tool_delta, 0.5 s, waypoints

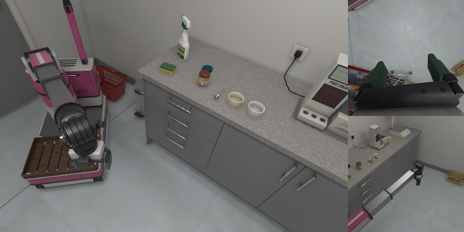R -234 642 335, 0 100 0, 100 0 0, 94. Camera 796, 5 75 66, 100 -7 0

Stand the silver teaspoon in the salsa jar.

R643642495500500518500
